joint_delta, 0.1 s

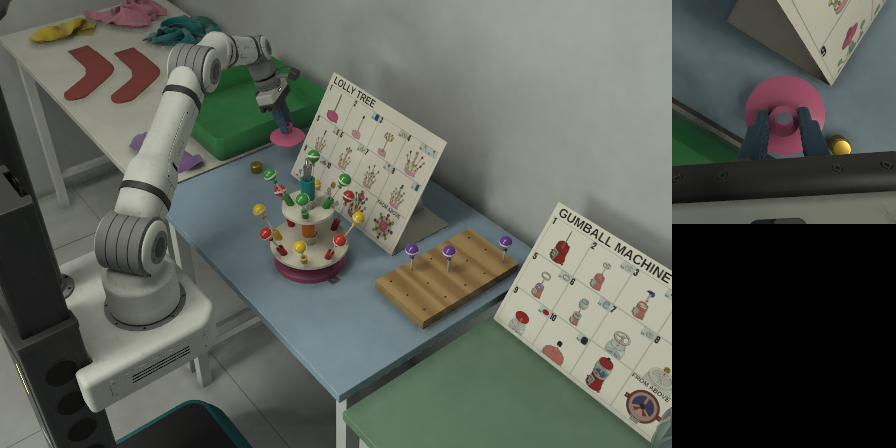R joints -37 57 59 -22 66 -79, 671 358 109, 20 -28 -94, -82 -58 0, 29. Torso joints 469. Base. Camera -301 -1086 1191, 48 60 -64, 78 -62 0

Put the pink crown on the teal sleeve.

R499407607499490507491 B500500500
